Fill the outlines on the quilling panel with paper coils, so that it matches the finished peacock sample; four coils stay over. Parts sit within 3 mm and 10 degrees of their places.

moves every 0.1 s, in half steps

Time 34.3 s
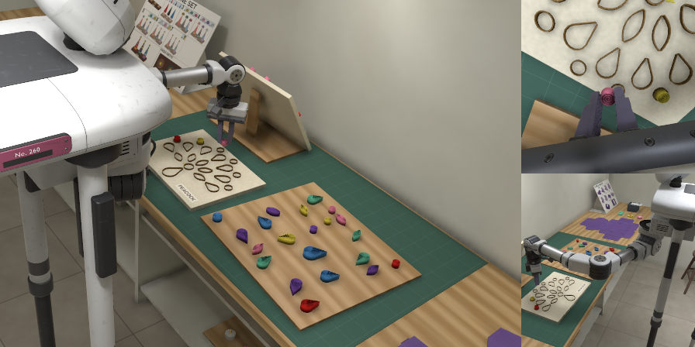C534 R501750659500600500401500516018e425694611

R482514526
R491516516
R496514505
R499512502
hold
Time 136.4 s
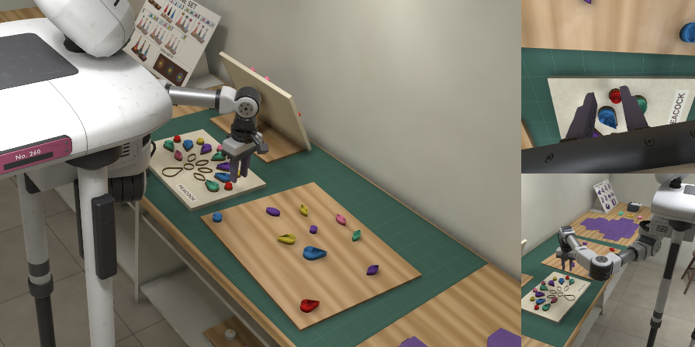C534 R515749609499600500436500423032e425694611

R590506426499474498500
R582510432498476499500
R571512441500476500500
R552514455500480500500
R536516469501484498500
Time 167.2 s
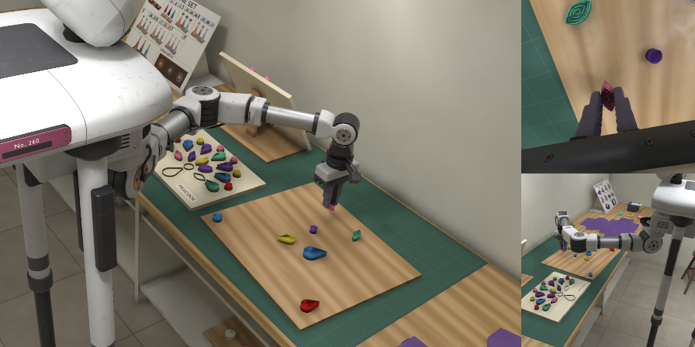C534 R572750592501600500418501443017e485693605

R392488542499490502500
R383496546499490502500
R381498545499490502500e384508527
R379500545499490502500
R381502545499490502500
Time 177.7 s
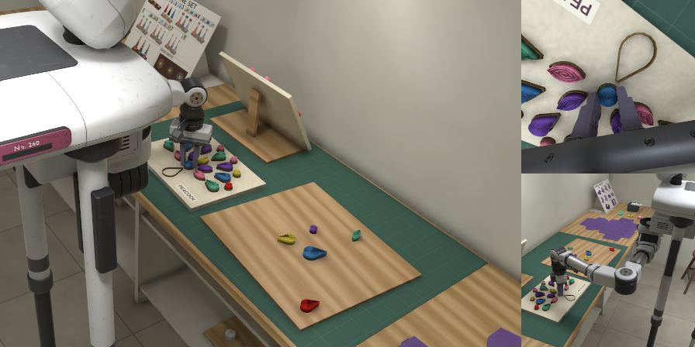C534 R477758636500600500401500516024e395697597

hold
R500502500500500500510
R500502500500500500507
hold
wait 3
R502494499
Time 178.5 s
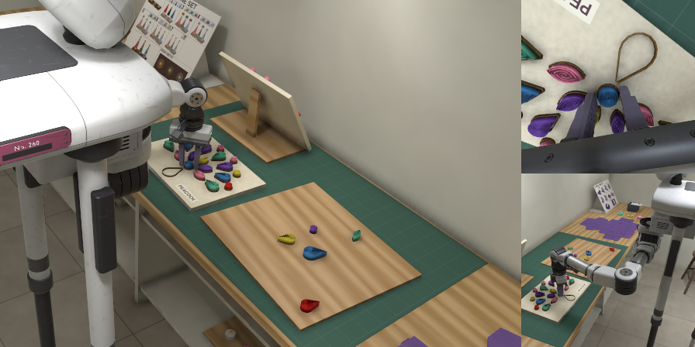C534 R477758636500600500401500516031e395697597

R502484499
R509474492500494500521
R518470480500484500500
R536468462500472500500
R551472446498464499500
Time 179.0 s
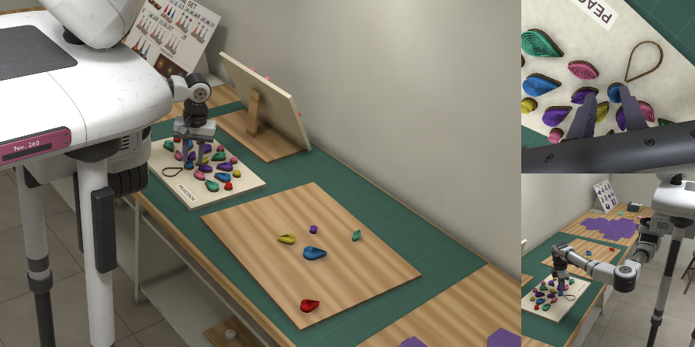C534 R481752632500600500400500505031e397694599

R567478432498458499500e539498524
R577488420500454500500
R585494412500450500500
R586498410500450500500
R586500410498450499500
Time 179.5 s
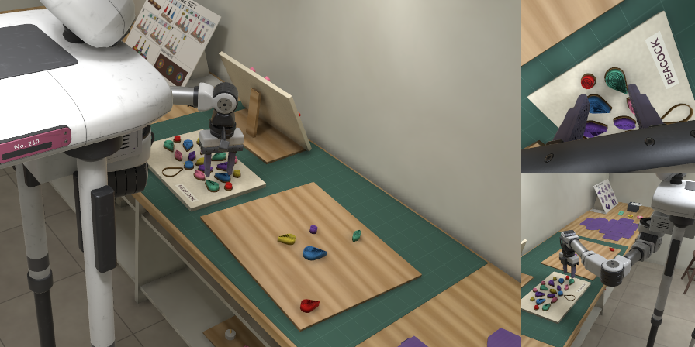C534 R501749612500600500406500465052e411693606

R587500408498448499500
R587500408498448499500e596510527
R587500408501448498500
R586500410501450498500
R585500412500450500500
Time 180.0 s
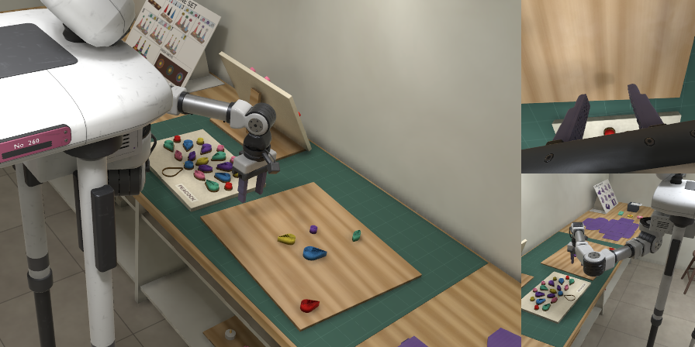C534 R523749588500600500431500428052e436694613

R588500411498448499500
R588500411499448498500
R586502410501448498500
R586504410500450500500
R580508415498450499500e610512471
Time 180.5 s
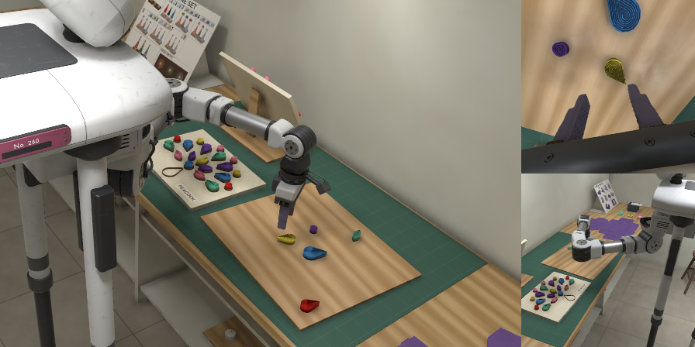C534 R545750566499600500469500405052e468693611

R571510425499452498500
R557514439501458498500
R542516456500466500500
R527516470500474500500
R515514485499482498500
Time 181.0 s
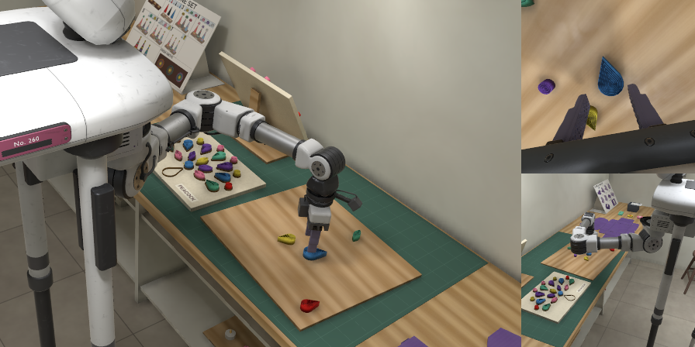C534 R559753552499600500503500400052e486696604

R508510494
hold
R500502500500500500500
hold
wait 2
R500508500
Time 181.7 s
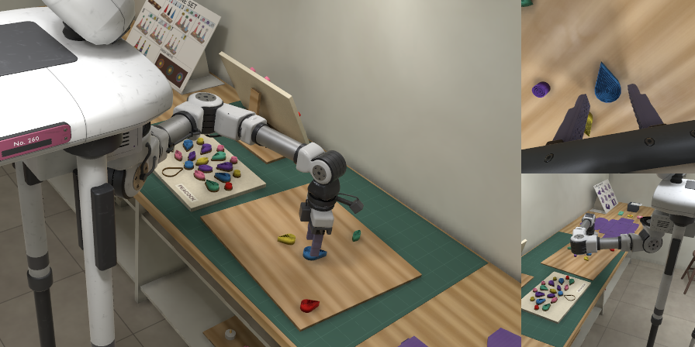C534 R560755551500600500507500400052e486697604

R500518500
R500522500
R500520500
R502514501
R500510500500500500482
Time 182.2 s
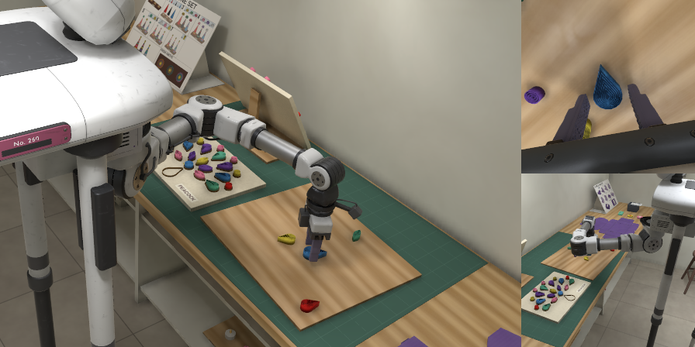C534 R560759551500600500507500400052e486699604

R500506500
hold
R499502502
hold
hold
R500502500500500500496
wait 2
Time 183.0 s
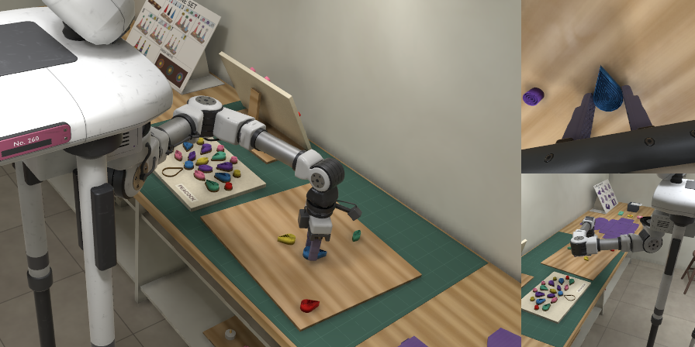C534 R560760551500600500507500400037e486699604

R500490500
R498478501
R490466507500498500500
R479462517500496500500
R462464533500492500500
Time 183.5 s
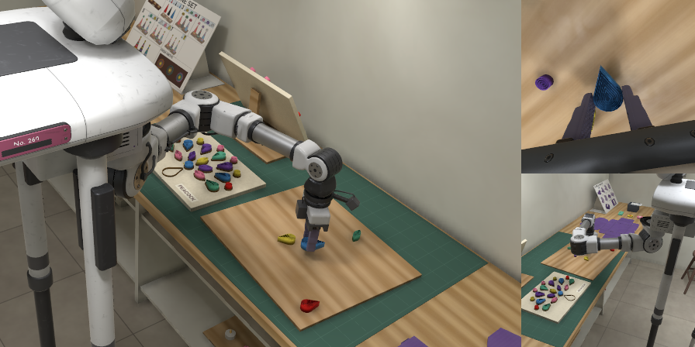C534 R557753553500600500508500400037e484696605

R441470548500490500500
R419480564500486500500
R405488577499484502500
R399494584499484502500e370504525
R397498583501484502500e366504516
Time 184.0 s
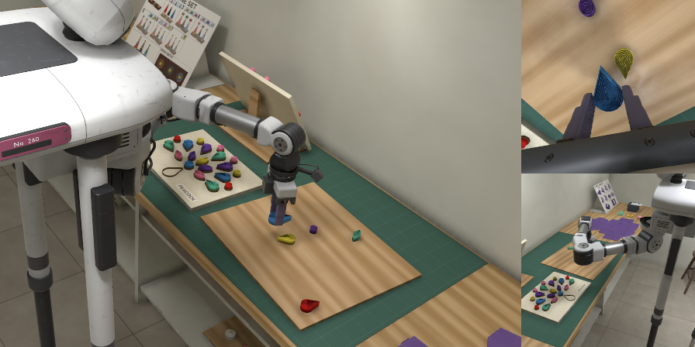C534 R535749571500600499521499402037e458694613

R397502583501484502500
R397500583500484500500
R397502583500482500500
R397500583499482502500e368504473
R397500583501484502500e377504465
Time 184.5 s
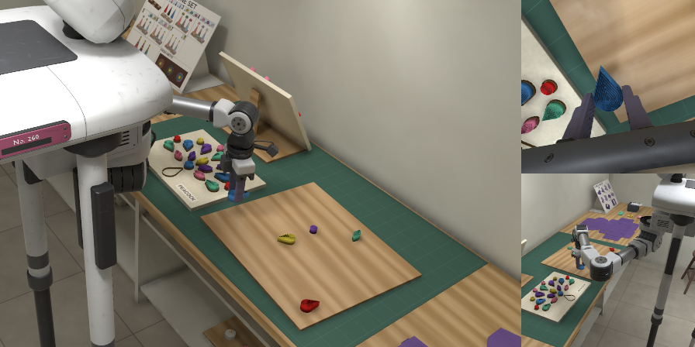C534 R508749592500600499536499407037e423695610

R398500581501484502500
R398502581502484501500
R399498584500484500500
R397500583500484500500
R400500582499484502500
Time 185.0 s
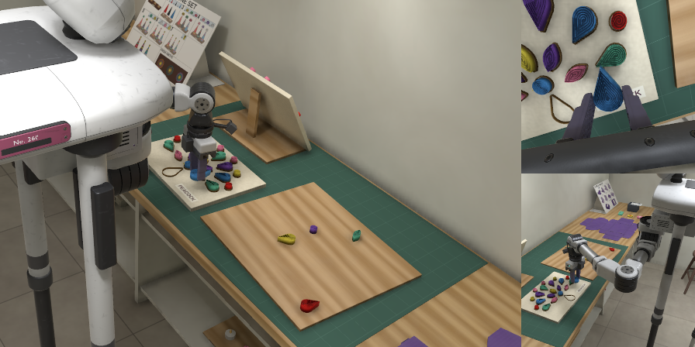C534 R482749613501600500548499412037e395694597

R408502574499484502500e440502454
R422504563499486502500e455506462
R441508546502488501500
R460512532502490501500
R476514520
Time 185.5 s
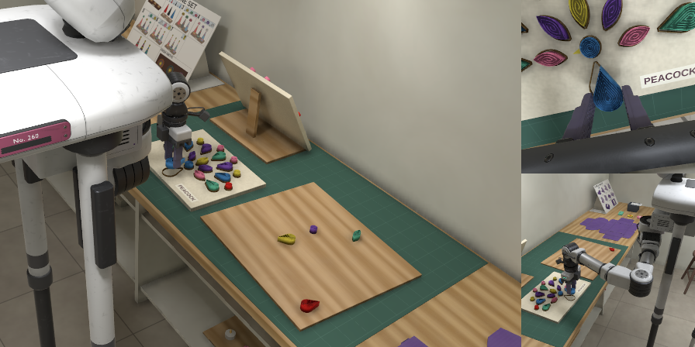C534 R466751626500600500558500418037e384695588

R486514513
R494512507500498500500
R499510502
hold
R501504498
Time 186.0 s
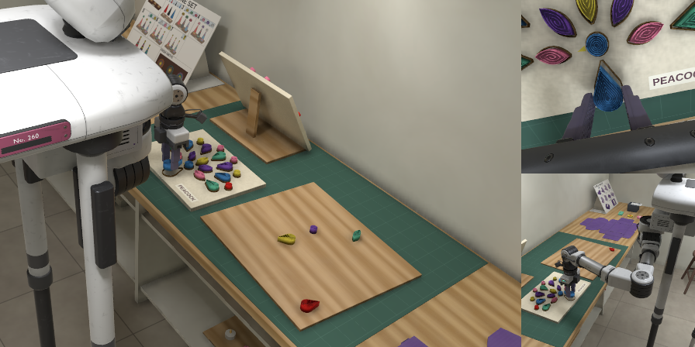C534 R465753627500600500558500419037e383696587

hold
R500500500
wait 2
R500506500
R500512500500502500500
R500516500
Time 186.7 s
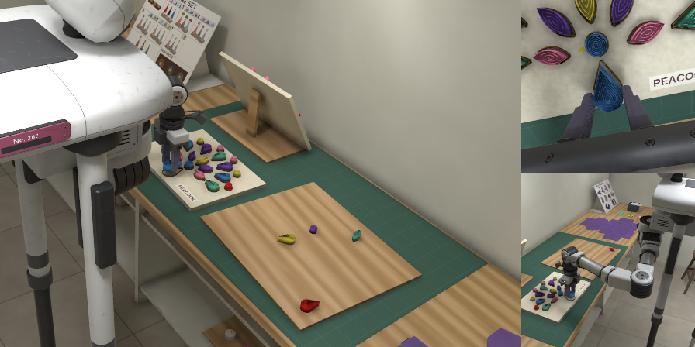C534 R465755627500600500558500419037e383697587

R502516501
R502516501
R500514500
hold
hold
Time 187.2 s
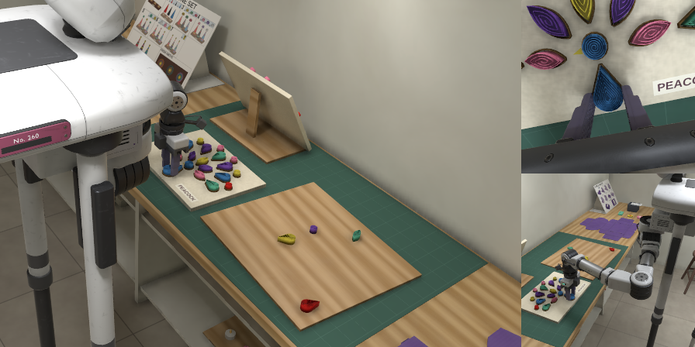C534 R465758627500600500558500418037e383698587

hold
R500500500500500500510
R500500500500500500507
hold
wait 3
R500494500
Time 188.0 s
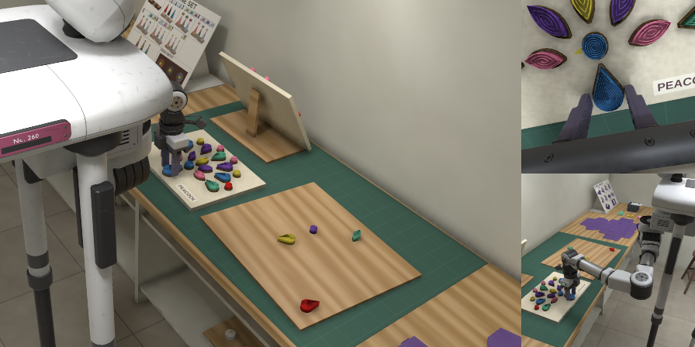C534 R465758627500600500558500418044e383698587

R500482500
R496466501
R487454501
R474442503500500500540
R459436505500500500540
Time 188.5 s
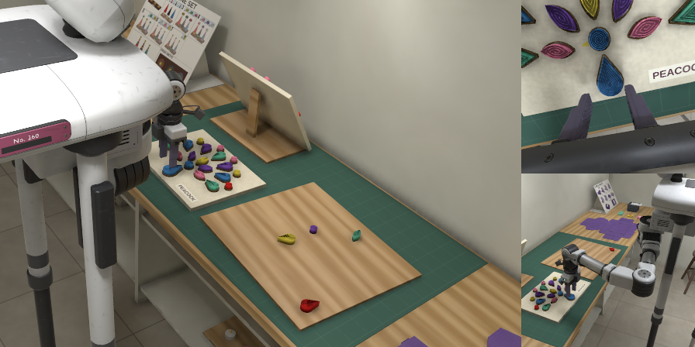C534 R462749627500600500558500418044e382693586

R443430509500500500540
R429426509500500500540
R423430509500500500540
R423442509499500502536e468480458
R435460509e475478464
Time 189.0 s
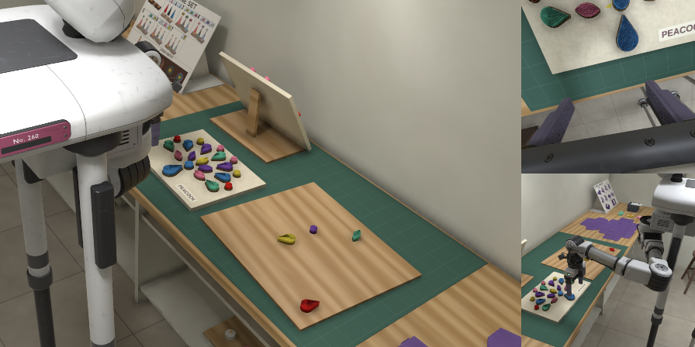C534 R445732629500600500558500418103e373685576

R450476507e480464467
R465488505e486462475
R479496502e492480485
Re497494495
R498500501
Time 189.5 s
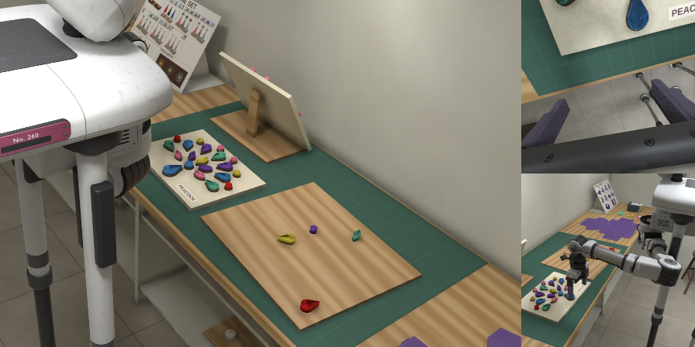C534 R437728630500600500558500418110e370680570

hold
R500500500
hold
hold
hold
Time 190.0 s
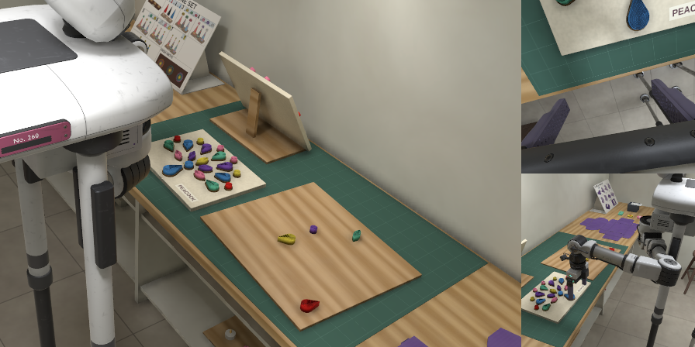C534 R437728630500600500558500418110e370680570

hold
hold
hold
hold
hold
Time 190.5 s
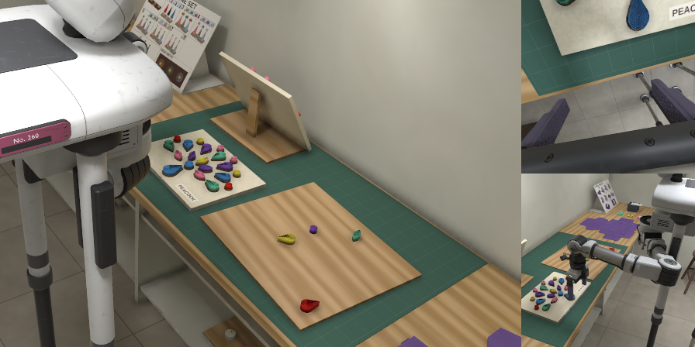C534 R437728630500600500558500418110e370680570

done
